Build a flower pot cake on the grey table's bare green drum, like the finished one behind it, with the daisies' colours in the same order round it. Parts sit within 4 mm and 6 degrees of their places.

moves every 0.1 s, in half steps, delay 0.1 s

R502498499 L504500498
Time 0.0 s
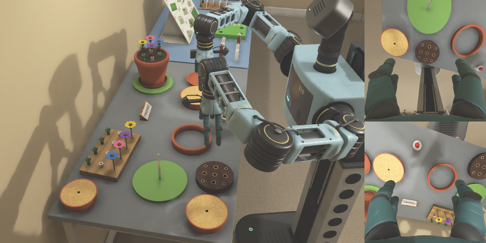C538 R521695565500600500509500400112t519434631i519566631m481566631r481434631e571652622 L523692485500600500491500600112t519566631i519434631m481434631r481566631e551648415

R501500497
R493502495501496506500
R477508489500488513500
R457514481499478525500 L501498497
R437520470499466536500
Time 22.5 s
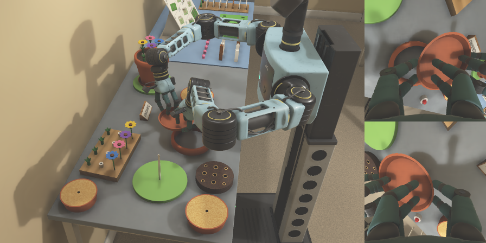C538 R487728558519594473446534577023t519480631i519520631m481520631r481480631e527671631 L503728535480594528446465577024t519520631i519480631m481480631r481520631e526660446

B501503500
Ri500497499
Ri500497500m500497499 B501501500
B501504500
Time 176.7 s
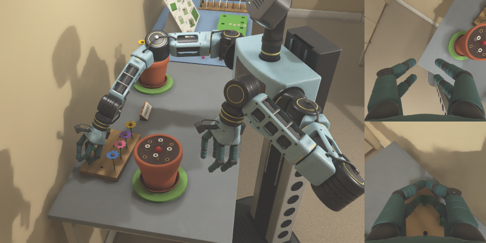C538 R411739500453582467443501582000t518495631i519508631m481511631r481487631e478665577 L521675430475597491467500594035t519526631i519474631m481474631r481526631e589658395

R527398491i500496498
R548390484
R569394473
R586402467
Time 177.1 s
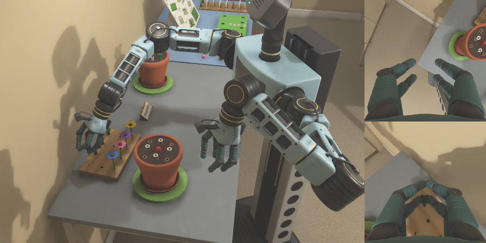C538 R414724498453582467443501582000t519496631i519508631m481511631r481487631e479658580 L521675430475597491467500594035t519526631i519474631m481474631r481526631e589658395

R601416460
R610428456e511446490
R616436455
R618442454502498499500t500502499i500496498
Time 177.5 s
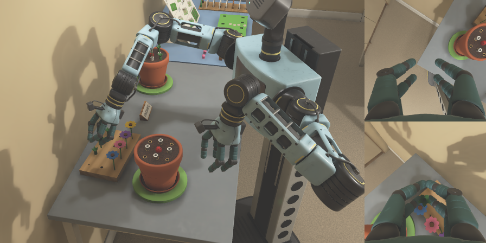C538 R429709492452581466443500582000t519496631i519508631m481511631r481487631e480649582 L521675430475597491467500594035t519526631i519474631m481474631r481526631e589658395

R618444454
R620448453
R621460453
R620478453
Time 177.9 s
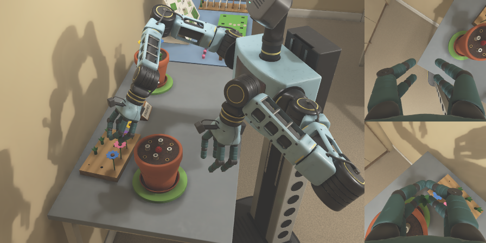C538 R448700484453582467442500582000t519495631i519508631m481511631r481487631e482641578 L521675430475597491467500594035t519526631i519474631m481474631r481526631e589658395

R597512462
R570538475e504500458
R539540488
hold
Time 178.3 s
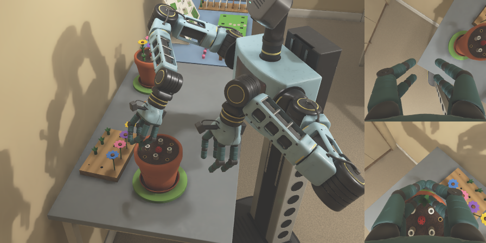C538 R465699477453582467442500582000t519495631i519508631m481511631r481487631e483638570 L522675430475597492467500594035t519526631i519474631m481474631r481526631e589658395

R505510502t500502499
hold
R504500503i500497498
hold
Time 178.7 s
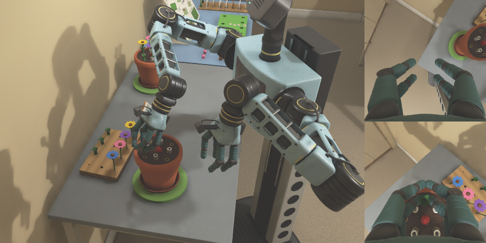C538 R467703476453582467442500582000t519495631i519508631m481511631r481487631e483639568 L521675430475597491467500594035t519526631i519474631m481474631r481526631e588658395

hold
R501500502
R501504502
R501510502
R503516501
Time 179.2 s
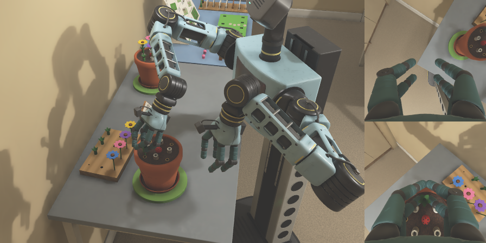C538 R467703476453582467442500582000t519495631i519508630m481511631r481487631e483639568 L521675430475597492467500594035t519526631i519474631m481474631r481526631e589658395

R503520501
R501520502
R502520504
R502520504
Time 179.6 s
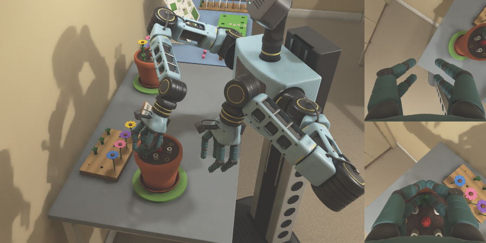C538 R467706476453582467442500582000t519495631i519508630m481511631r481487631e483640567 L521675430475597492467500594035t519526631i519474631m481474631r481526631e589658395

R502516504
hold
hold
hold
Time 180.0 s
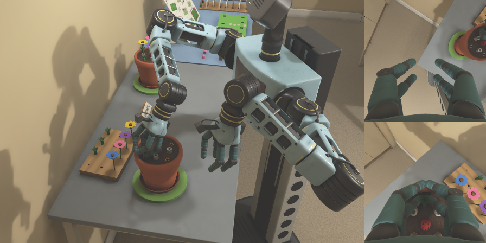C538 R467709476453582467442500582000t519495631i519508630m481511631r481487631e483641567 L521675430475597491467500594035t519526631i519474631m481474631r481526631e589658395

hold
Rt500498500i500500499m500497499r500503499
Rt500489500i500507500m500504499r500497499
Rt500483501i500514501m500511500r500492500
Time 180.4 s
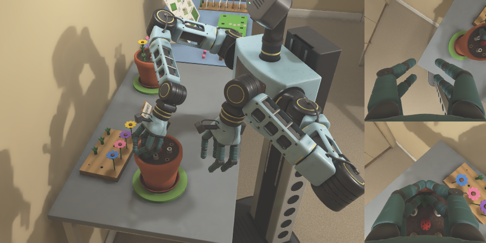C538 R467709476453582467442500582000t519494631i519509630m481511631r481487631e483641567 L521675430475597491467500594035t519526631i519474631m481474631r481526631e589658395

Rt500484501i500514501m500511500r500491500
Rm500509500
Rt500496500i500504500
Rt500500499m500502500
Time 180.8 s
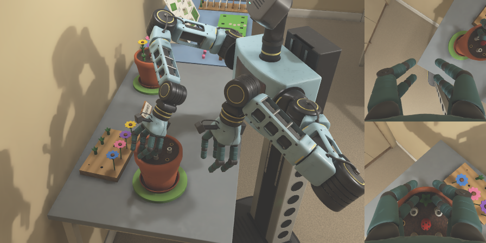C538 R467709476453582467442500582029t519477632i519522631m481522631r481478631e483641567 L521675430475597492467500594035t519526631i519474631m481474631r481526631e589658395

R501498502
R501484502
R501464502
R486442513
R467430527
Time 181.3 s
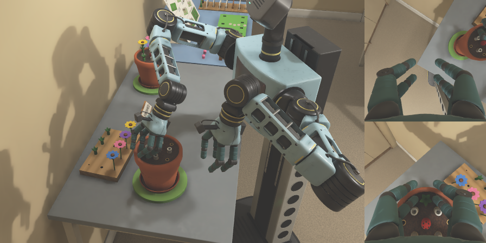C538 R467707476453582467442500582029t519478631i519523631m481523631r481477631e483641567 L521675430475597492467500594035t519526631i519474631m481474631r481526631e589658395

R439452549
R414490566
R398528578500502500500e492524571
R392550581
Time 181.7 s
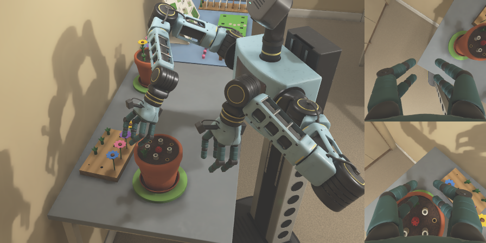C538 R459699482453582467442500581029t519478631i519523631m481523631r481477631e483639576 L522675430475597492467500594035t519526631i519474631m481474631r481526631e589658395

R394560580
R397564581
R395566582
R395568582
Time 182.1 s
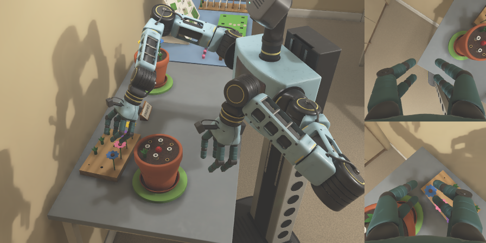C538 R441708495453582467443500582029t519478631i519523631m481523631r481477631e482645586 L521675430475597492467500594035t519526631i519474631m481474631r481526631e589658395

R398572578
R401576576
R416578565e495542509
R436578551e495536498
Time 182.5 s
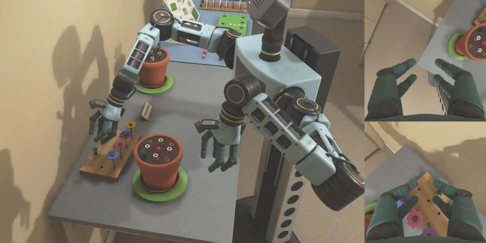C538 R424720508453582467443500582029t519478631i519523631m481523631r481477631e481653593 L521675431475597491467500594035t519526631i519474631m481474631r481526631e589658395

R460558533
R481532516498502501500
R495512507
hold
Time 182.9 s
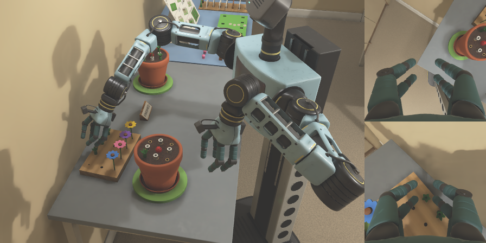C538 R415731515453582467443500582029t519478631i519523631m481523631r481477631e481658593 L521675431475597491467500594035t519526631i519474631m481474631r481526631e589658395

hold
hold
R502522499501500502500
R501542497503500501500
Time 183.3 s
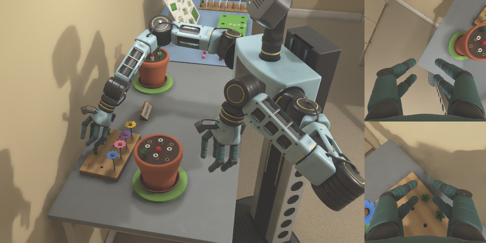C538 R415731515453582467443501582029t519478631i519523631m481523631r481477631e481658593 L521675431475597491467500594035t519526631i519474631m481474631r481526631e589658395

R502554499
R502550499
R501538502
R503528501
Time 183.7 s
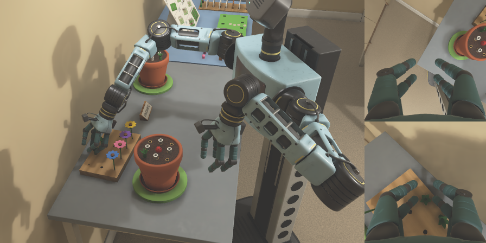C538 R415739514453582468443500582029t519478631i519523631m481523631r481477631e480662590 L521675430475597491467500594035t519526631i519474631m481474631r481526631e589658395

R504516503
hold
hold
hold
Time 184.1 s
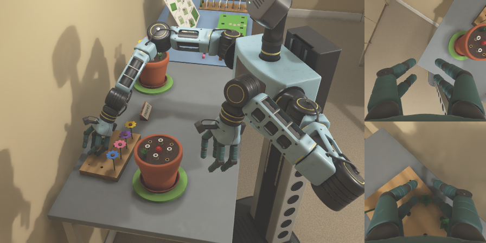C538 R415742514453582468443500582029t519478631i519523631m481523631r481477631e479664589 L521675431475597491467500594035t519526631i519474631m481474631r481526631e589658395

R501502502t500504501i500495500m500495500r500505500
R501502502498498501500
R501502502t500504500i500495500m500495500r500505500
Rt500506500i500495500m500495500r500505500
Rt500506500i500495500m500495500r500505500
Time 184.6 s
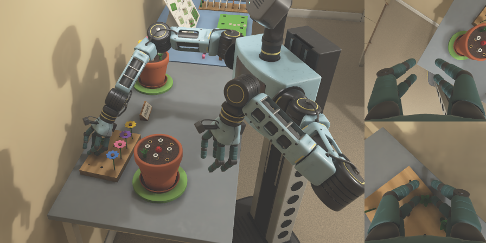C538 R414743514453582467443500582020t519482631i519518631m481518631r481482631e480664590 L521675430475597491467500594035t519526631i519474631m481474631r481526631e589658395

Rt500505500i500495500m500495500r500505500
Rt500506500i500495500m500495500r500505500
Rt500506500i500495500m500495500r500505500
Rt500506500i500495500m500497500r500503500
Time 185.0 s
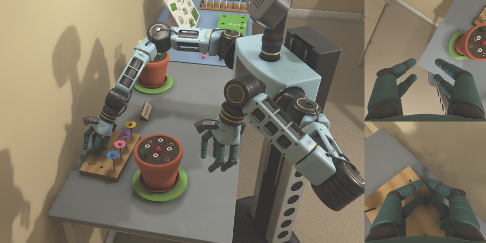C538 R414743515453582467443500582007t519489631i519513631m481513631r481487631e480664590 L521675431475597491467500594035t519526631i519474631m481474631r481526631e589658395

R503498501t500506500i500495500m500500499r500500499
R503490501i500495500m500500499r500500499
R503480501i500495500
R503468501t500503498i500495498m500493498r500507498
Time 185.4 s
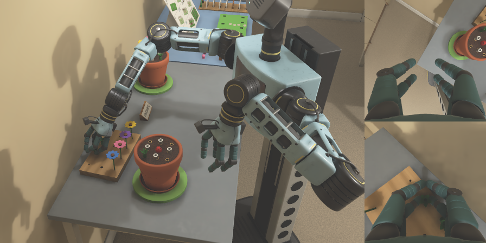C538 R415742515453582467443500582000t519495632i519508632m481513631r481487631e480664590 L521675431475597491467500594035t519526631i519474631m481474631r481526631e589658395

R503458501
R506438499t500504498i500495497m500492498r500508498
R511418499
R528400493
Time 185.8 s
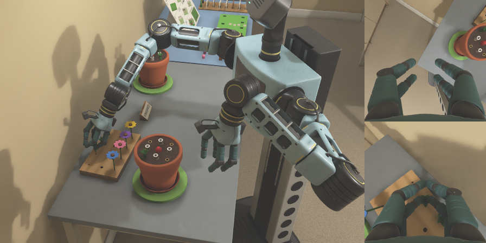C538 R415734514453582467443500582000t519495631i519507631m481512631r481488631e480661592 L521675431475597491467500594035t519526631i519474631m481474631r481526631e589658395

R545392487e513448523
R567394479e515442517
R584402473
R600416467
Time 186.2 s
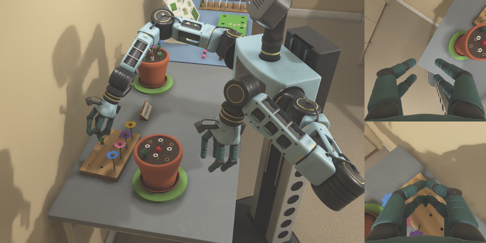C538 R423717512452581467443500582000t519495631i519508631m481512631r481488631e482653596 L521675431475597491467500594035t519526631i519474631m481474631r481526631e589658395

R608428466i500496498
R613436463t500503499
R617440461
R619444461500498500500
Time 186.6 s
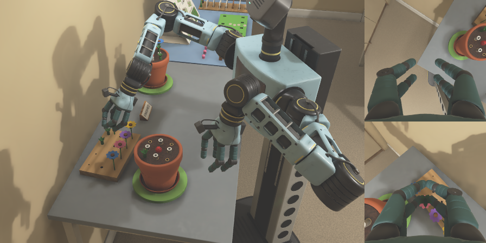C538 R440705506452581467443500582000t519495631i519508631m481512631r481488631e485646597 L521675431475597491467500594035t519526631i519474631m481474631r481526631e589658395

R619448461
R621460461i500496498e506458466
R620478462501498497500t500502499
R598512468t500502498
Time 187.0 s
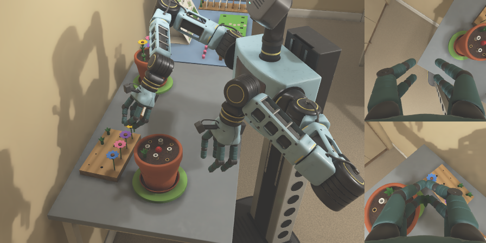C538 R459697499452581466442500582000t519495631i519508631m481512631r481488631e486639594 L521675430475597491467500594035t519526631i519474631m481474631r481526631e589658395

R569540478
R537542489
Rt500502499
hold
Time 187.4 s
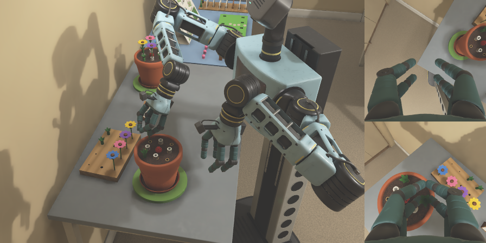C538 R470702495453582467442499581000t519495630i519508631m481512631r481488631e485637587 L521675430475597491467500594035t519526631i519474631m481474631r481526631e589658395

R504500503
hold
hold
hold
R500502504
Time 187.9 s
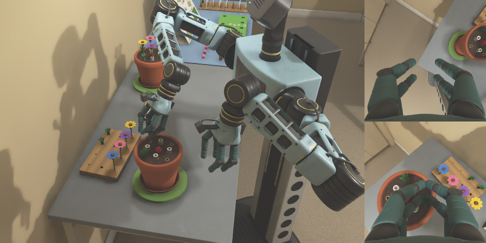C538 R470703495453582467442500581000t519495630i519508631m481512631r481488631e484638586 L521675430475597491467500594035t519526631i519474631m481474631r481526631e589658395

R500508504
R500514504i500497498
R500518504
R502520504
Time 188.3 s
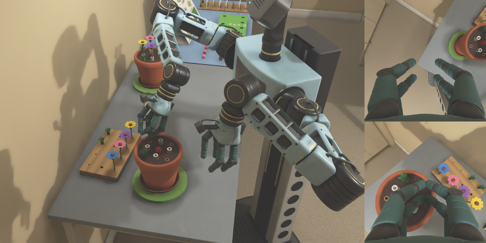C538 R470704495453582467442500581000t519495630i519508630m481512631r481488631e484638586 L521675430475597491467500594035t519526631i519474631m481474631r481526631e589658395

R501522502i500497499
R501522502
R501520502
hold
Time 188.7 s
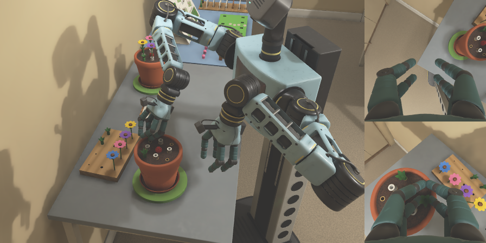C538 R470708495453582467442500581000t519495630i519508630m481512631r481488631e483640586 L521675430475597491467500594035t519526631i519474631m481474631r481526631e589658395

hold
hold
hold
hold
hold
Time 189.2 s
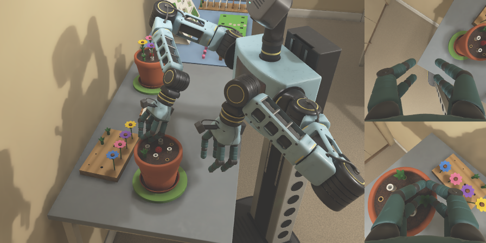C538 R470709495453582467442500581000t519495630i519508630m481512631r481488631e483641586 L521675430475597491467500594035t519526631i519474631m481474631r481526631e589658395

hold
hold
hold
hold
Ri500496499
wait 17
Ri500497498
hold
Rt500502499
Ri500497499
hold
hold
hold
hold
hold
hold
hold
hold
hold
hold
hold
hold
hold
hold
Rt500501500i500498499m500495498r500506498
Rt500493501i500504500m500500499r500500499
Rt500485501i500512501m500508500r500492500
Rt500482501i500515501m500510500r500489500
Rt500487500m500510500r500490500
Rt500494500m500506500
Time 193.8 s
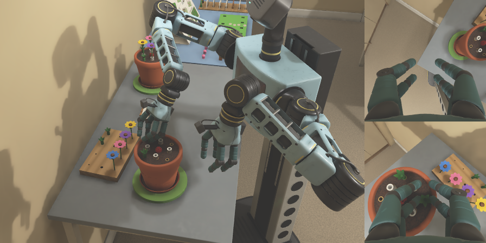C538 R470709495453582467442500581018t519482631i519517631m481517631r481483631e483641586 L521675430475597491467500594035t519526631i519474631m481474631r481526631e589658395

Rr500498500
Ri500501500
R502492504t500501500i500499500
R502472504
R495452507e511478514
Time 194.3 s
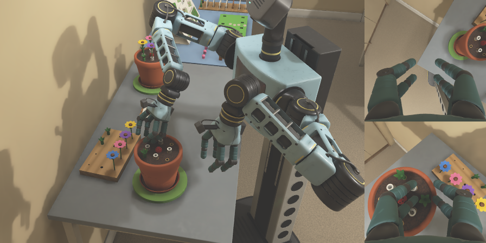C538 R470709495453582467442500581031t519477631i519523631m481523631r481477631e483641586 L521675430475597491467500594035t519526631i519474631m481474631r481526631e589658395

R477434518e517474532
R452442534
R425474552
R404512564498502501500
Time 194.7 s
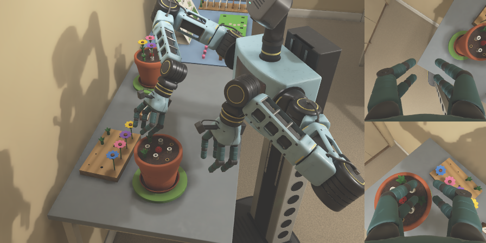C538 R467700497453582467442500581029t519477631i519522631m481523631r481477631e485637590 L521675430475597492467500594035t519526631i519474631m481474631r481526631e589658395

R394542571
R395558573500502500500
R397564572e504544545
R399566571e503540534
